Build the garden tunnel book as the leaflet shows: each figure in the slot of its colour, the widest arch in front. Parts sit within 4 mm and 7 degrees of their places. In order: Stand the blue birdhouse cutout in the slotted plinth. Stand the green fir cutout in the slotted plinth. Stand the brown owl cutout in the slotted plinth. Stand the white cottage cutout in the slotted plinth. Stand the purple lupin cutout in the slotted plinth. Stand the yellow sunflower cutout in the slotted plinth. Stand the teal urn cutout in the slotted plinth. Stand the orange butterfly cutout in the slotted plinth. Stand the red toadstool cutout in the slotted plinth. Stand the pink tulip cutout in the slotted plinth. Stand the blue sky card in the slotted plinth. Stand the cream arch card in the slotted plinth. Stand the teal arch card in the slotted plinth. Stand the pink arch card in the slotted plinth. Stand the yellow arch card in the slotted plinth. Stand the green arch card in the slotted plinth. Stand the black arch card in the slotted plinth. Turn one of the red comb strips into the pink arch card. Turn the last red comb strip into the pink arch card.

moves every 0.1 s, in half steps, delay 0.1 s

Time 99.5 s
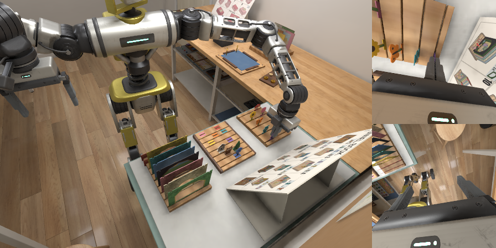C547 R413594347500600500407500462110e348541379 L598662384500600500550500413001e581584450

L484448500
L466438498
L435452497
L411474498
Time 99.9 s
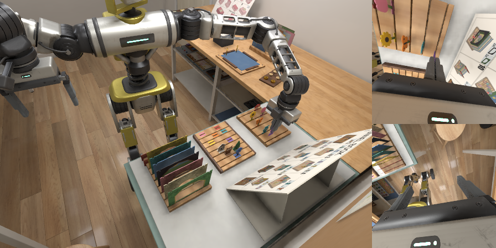C547 R413594347500600500407500462110e348541379 L593651383500600499550499413001e582582453

L399492495
L395500496e501496488
L393504496e500498478
L397506496e499502472
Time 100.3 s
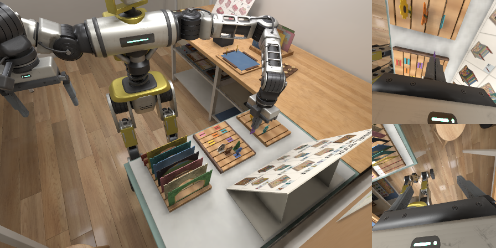C547 R413594347500600500407500462110e348541379 L568650383501600500549499413001e582581452

L407520496e498508466
L425534496
L456538499
L484532500
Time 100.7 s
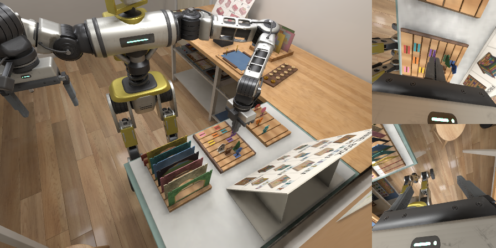C547 R413594347500600500407500462110e348541379 L553655382500600500549500413001e581582447

L498520500
L500510500
hold
hold
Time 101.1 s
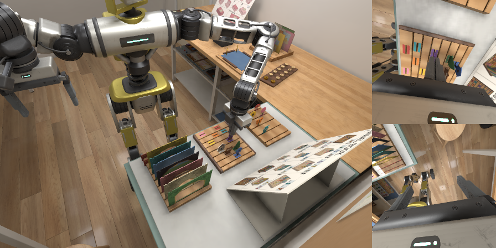C547 R413594347500600500407500462110e348541379 L552658382500600500550500413001e581584445

hold
L502502500
L502504500
L500508500
L500510500
L500510500
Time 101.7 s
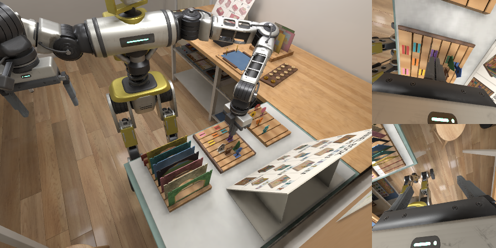C547 R413594347500600500407500462110e348541379 L552660382500600500550500413001e581585445

L500508500
L500508500
L500508500
L500508500
